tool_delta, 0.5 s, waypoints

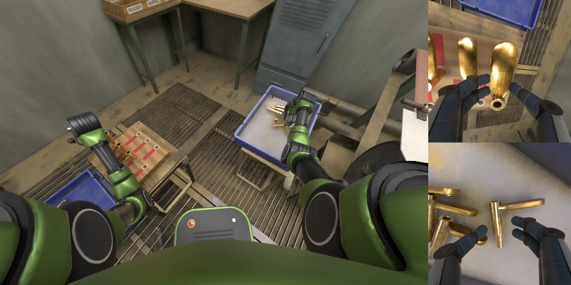R 479 728 622, 5 100 -7, -3 -7 -100, 40, tips 0 -29 146, 12 28 146, -12 28 146. L -561 587 390, -23 96 16, -82 -28 50, 29, tips 0 24 145, 12 -22 146, -12 -22 146. Base. Head -4 58. Camera 1283, 0 85 53, 100 0 0

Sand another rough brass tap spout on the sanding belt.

R499494535502496500501t500500500i500500500m500500500 L497497518498495498485t500483494i500516495m500514496 B500500500 E500500
